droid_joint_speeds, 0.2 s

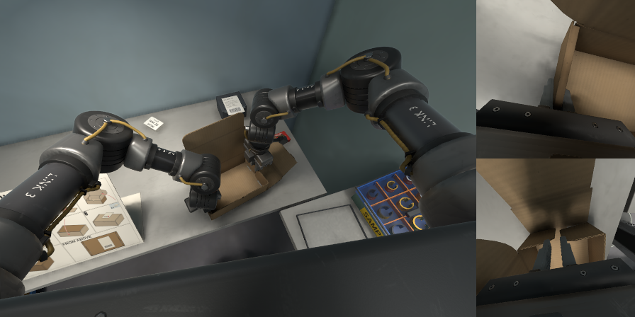R joints 80 15 -117 87 -59 -9 51, 506 -135 81, 3 1 -100, -93 -37 -4, 19. L joints 70 -1 -123 94 -70 -40 32, 420 75 24, 32 12 -94, 36 -93 0, 10. Torso joints 894. Base. Head -9 57. Camera 115 -11 757, 54 -8 -84, -15 -99 0

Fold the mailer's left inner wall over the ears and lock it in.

[0.00, 0.00, 0.00, -0.02, 0.01, 0.01, -0.02, 0.81, -0.04, 0.00, -0.02, -0.09, 0.09, 0.00, -0.11, 0.92, 0.000, 0.000, 0.000, 0.00, 0.00, 0.00]
